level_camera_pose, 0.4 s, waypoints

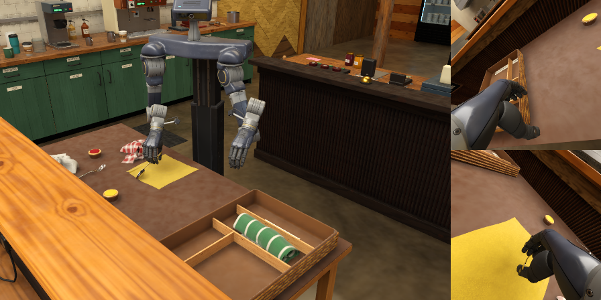R -322 908 1733, 7 100 -6, -28 -4 -96, 27, tips 15 26 125, 21 68 125, 4 68 125, -12 69 122, -28 70 109. L 57 791 1503, 0 100 0, 52 0 86, 75, tips 16 -2 124, 21 -92 125, 4 -92 125, -12 -93 121, -28 -94 108. Base. Camera 964, 0 44 90, 100 0 0
R420727683507600494472496404027t500500500i500500500m500500500r500500500l500500500 L514698626500600500552500586075t500500500i500500500m500500500r500500500l500500500 B500500500

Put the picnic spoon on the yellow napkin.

R420730683507600494472496404028m500500499r499501500 L514698626500600500552500586076i501499500
